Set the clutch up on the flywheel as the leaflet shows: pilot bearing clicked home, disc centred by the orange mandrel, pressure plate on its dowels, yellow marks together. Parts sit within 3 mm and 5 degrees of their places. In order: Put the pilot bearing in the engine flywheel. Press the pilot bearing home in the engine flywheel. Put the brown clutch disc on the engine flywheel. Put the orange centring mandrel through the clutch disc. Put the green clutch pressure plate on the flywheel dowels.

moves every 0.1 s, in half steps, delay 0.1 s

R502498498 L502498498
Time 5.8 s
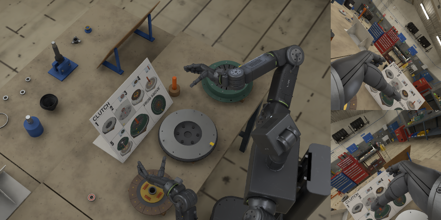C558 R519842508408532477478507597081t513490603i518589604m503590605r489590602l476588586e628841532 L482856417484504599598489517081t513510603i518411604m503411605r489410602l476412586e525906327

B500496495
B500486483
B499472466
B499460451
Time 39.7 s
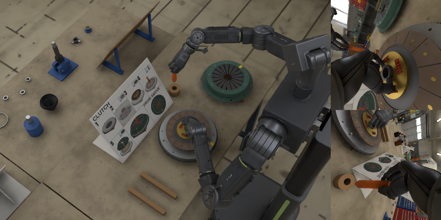C558 R505890556454587516467500406015t513525604i519552605m504552605r490546602l477548592e604843563 L519918487464593507483500401018t515481591i514438592m505462553r492465547l482465542e546879390

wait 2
Rt504520493i498486495 L505504497497506504500
L505516497497510504500
L505522497497510504500
R502498498 L505520497498508502500
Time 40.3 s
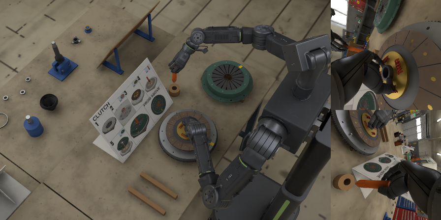C558 R505890556454587516467500406015t514525604i518553605m504552605r490546602l477548592e604843563 L519919487463593507481499402018t515481591i514438592m505462553r492465547l482465542e546878389

L502516498
Rt500520493 L502514498
L504508499
hold
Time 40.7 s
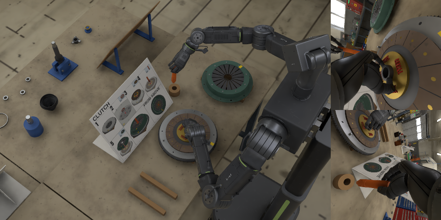C558 R505890556454587516466500406015t515525604i517553606m504551605r490546602l477548592e604843563 L519923487462592507477498403018t515481591i514438592m505462553r492465547l482465542e546878390

hold
hold
R505498497 L502504498t500486494i503517493
R505496493 Lt501500500i500501500
R509494483 Lt500501500i500499500
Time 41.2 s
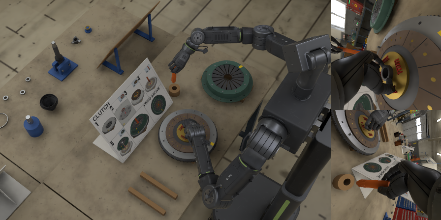C558 R505890555454587516467500406015t515525604i517553605m504551605r490546602l477548592e604843563 L519923487462592507477499403019t514482591i514438592m505462553r492465547l482465542e546878390

R509494467t499520493 L504498499t500502500i500498500
R516494436 L511480496i500498500
R522494406e519498511 L518458490t500502500i500497500
R530494381 L520438477500504502500t498507500i499494500m500501504r500500502l500501503
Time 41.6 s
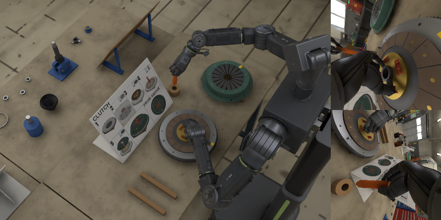C558 R506889549454587517466500406015t513525604i517552605m504552605r490546602l477548592e606843564 L520922487462592507477498403022t514484591i514436592m505462553r492465547l482465542e546878389

R534494368 L512432459500510502500m500502506r500501503l500501502
R535494362 L488446429500518500500i499497499m500502506r500503504l501502505
R535494360 L464466404500526500500t500501499m500500505r500501505l500501502
R533496359 L446484387500530500500i500501499m500499504l501502503
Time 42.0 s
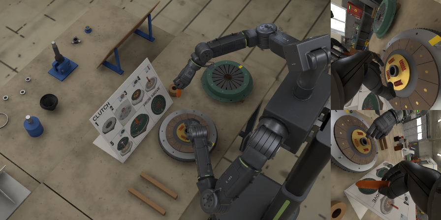C558 R511889531454587517466500406015t513525604i517552605m504552605r490546602l477548592e608843565 L521913481462592509473498404030t513490591i513431592m505464558r492466550l482466545e543873383

R533498359 L435492377500532498500l501501502
R533500361 L432496375500532498500m500500502r500500502
R535502364 L430496376500532500500l500500501e478386434
R533506375 L431496380500530500500l500500501
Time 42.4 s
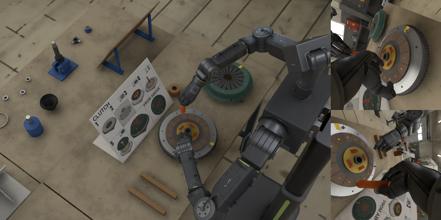C558 R516889505454587517466500406015t513525604i517552605m504552605r490546602l477548592e605845562 L511911460465592516454498411030t513490591i513432591m505463562r492466554l483468548e536854367

R528508391 L436496389500528500500
R523510416 L449496411500524500500r500500501
R517506442 L463496436500518500500l500499501
L481498465
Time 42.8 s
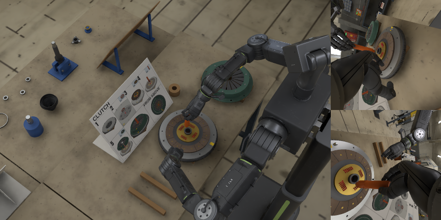C558 R520890488454587517466500406015t513525604i517552605m504552605r490546602l477548592e600851556 L501911443468592522441498419030t513490591i513432591m505464562r492466555l482468549e535840360

R508500487 L492498485
hold
L502498498
hold
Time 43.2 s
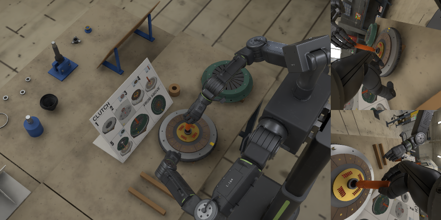C558 R521891485454587517466500406015t513525604i517552605m504552605r490546602l477548592e599852554 L499911440469592523438498421030t513490591i513432591m505464562r492466556l482467550e535839359

hold
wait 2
R502500502m500492496
hold
L504498501
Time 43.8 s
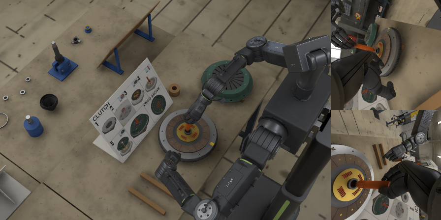C558 R521891485454587516467500406015t513525604i517552605m503552605r490546602l477548592e599852554 L499911440469592522438498421030t513490591i513432591m505464562r492466556l482467550e535839359

R504498501
R504498501 L504498501
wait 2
R503508505496500497500
R503520507495500495500
R503528507
